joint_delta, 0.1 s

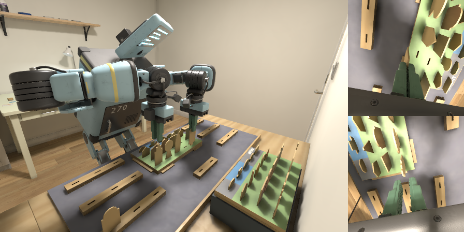R joints 136 33 -92 103 103 -93 -21, 490 -131 154, 0 0 -100, 100 1 0, 14. L joints 131 19 -90 91 99 -93 -17, 517 52 135, 1 0 -100, -100 -1 -1, 2. Torso joints 353. Base. Camera 885 -500 444, -61 71 -36, 75 66 3

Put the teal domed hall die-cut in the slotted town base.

R497545504481493482439500 L495517503558500504541498
